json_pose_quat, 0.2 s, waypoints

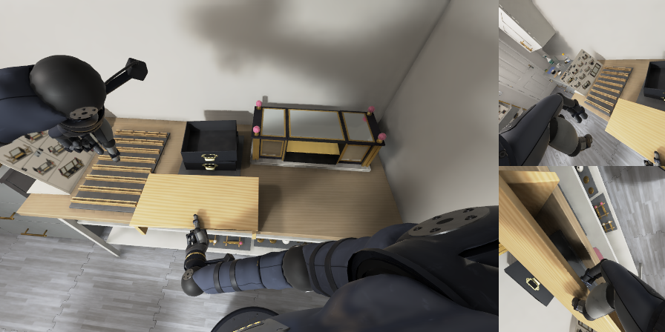R 503 -12 90, 97 -13 18, 16 -16 -97, 16, tips 16 30 124, 20 61 126, 6 59 124, -10 43 56, -22 42 51. L 530 101 475, 0 0 -100, -87 -50 0, 29, tips 15 -25 124, 24 -68 125, 7 -69 125, -10 -40 66, -21 -39 60. Base. Head -25 52. Camera 118 -32 828, 56 -26 -79, -43 -90 0
{"right": {"position": [0.503, -0.012, 0.090], "rotation": [0.464, -0.453, 0.451, -0.613], "gripper": 0.016, "thumb": [0.016, 0.030, 0.124], "index": [0.020, 0.061, 0.126], "middle": [0.006, 0.059, 0.124], "ring": [-0.010, 0.043, 0.056], "little": [-0.022, 0.042, 0.051]}, "left": {"position": [0.530, 0.101, 0.475], "rotation": [0.001, -0.866, 0.499, 0.003], "gripper": 0.029, "thumb": [0.015, -0.025, 0.124], "index": [0.024, -0.068, 0.125], "middle": [0.007, -0.069, 0.125], "ring": [-0.010, -0.040, 0.066], "little": [-0.021, -0.039, 0.060]}, "base": [0.000, 0.000, 0.000], "head": [-0.442, 0.907]}

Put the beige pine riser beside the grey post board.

{"right": {"gripper": 0.032, "thumb": [0.015, 0.023, 0.124], "index": [0.022, 0.071, 0.126], "middle": [0.006, 0.069, 0.125], "ring": [-0.010, 0.041, 0.062], "little": [-0.022, 0.041, 0.054]}, "left": {"index": [0.023, -0.068, 0.125], "middle": [0.006, -0.068, 0.125], "ring": [-0.010, -0.040, 0.065]}}
